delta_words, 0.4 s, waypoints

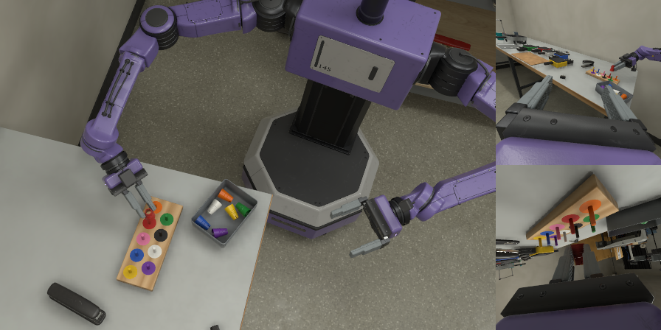R -147 1439 543, 54 53 -66, 79 -3 62, 21. L 327 1355 466, -92 7 -38, -37 5 93, 94. Camera 1530, 7 90 42, 100 -7 0

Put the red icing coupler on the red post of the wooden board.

R left 3 down 8 tipnear 2 ccw 1 close 6 L right 0
